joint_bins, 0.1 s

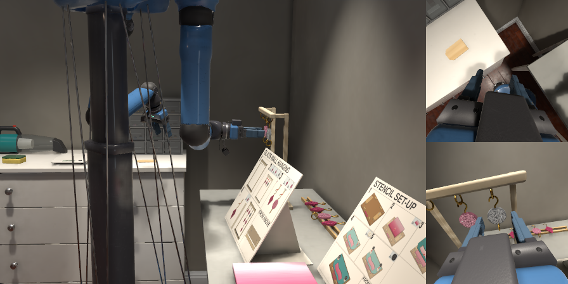R joints -40 -14 103 -87 -83 90, 449 -195 297, 73 -68 -5, -68 -74 0, 61. L joints 15 -26 138 0 -84 -12, 357 290 254, 45 12 -88, 8 -99 -10, 61. Torso joints 825. Base. Camera -956 -1289 554, 71 68 -16, 69 -72 1

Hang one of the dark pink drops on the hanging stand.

127 120 144 140 125 118 165 127 128 128 128 128 128 164 128 128 128 128
